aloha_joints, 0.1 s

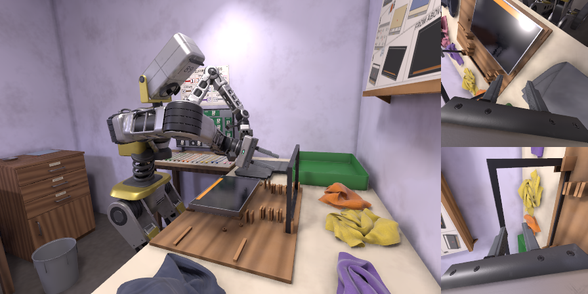R joints 98 27 -113 122 -165 87 14, 516 -67 198, 95 1 -33, -32 -12 -94, 32. L joints -19 146 -19 122 -160 -36 151, 361 270 160, 18 -55 -81, -24 78 -58, 48. Torso joints 361. Base. Camera 551 -804 401, -28 94 -20, 96 28 -4
[-0.336, 2.555, -0.325, 2.130, -2.793, -0.630, 2.628, 0.44, 1.713, 0.468, -1.967, 2.137, -2.875, 1.525, 0.237, 0.29, 0.361, 0.000, 0.000, 0.000]

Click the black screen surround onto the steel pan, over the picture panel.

[-0.324, 2.562, -0.329, 2.131, -2.794, -0.641, 2.635, 0.44, 1.850, 0.247, -2.161, 2.020, -2.854, 1.591, 0.531, 0.29, 0.357, 0.000, 0.000, 0.000]
